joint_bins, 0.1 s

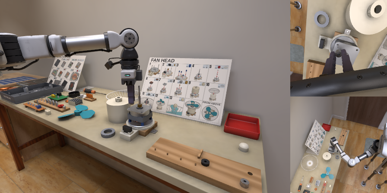R joints -53 88 86 96 92 94 -163, 772 44 935, 1 0 -100, 87 49 1, 16. Torso joints 662. Base. Camera 314 -320 1140, 79 52 -32, 54 -84 -3

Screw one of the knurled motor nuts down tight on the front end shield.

126 127 129 129 129 127 128 1 128 128 128 128
